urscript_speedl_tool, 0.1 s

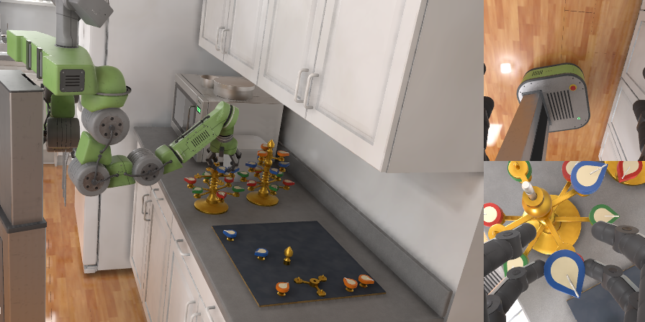R 22 691 1817, 6 86 50, 99 0 -12, 45, tips 18 -31 146, 18 31 147, -18 24 146, -18 -24 146. L -680 858 2137, 0 100 0, 92 0 39, 126, tips 18 74 147, 18 -74 147, -18 -74 147, -18 74 147. Base. Camera 893, 4 35 94, 99 -13 0

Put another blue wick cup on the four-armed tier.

speedl(in_tool([0.017, 0.000, 0.068, 0.15, -0.03, 0.00]), a=5) # right
rq_move(163) # right
set_thumb([0.000, 0.000, 0.000]) # right
set_index([0.000, 0.000, 0.000]) # right
set_middle([0.000, 0.000, 0.000]) # right
set_ring([0.000, 0.000, 0.000]) # right
speedl(in_tool([0.000, 0.000, 0.000, 0.00, 0.00, 0.00]), a=5) # left
rq_move(0) # left
set_thumb([0.000, 0.000, 0.000]) # left
set_index([0.000, 0.000, 0.000]) # left
set_middle([0.000, 0.000, 0.000]) # left
set_ring([0.000, 0.000, 0.000]) # left
set_base([0.000, 0.000, 0.00])
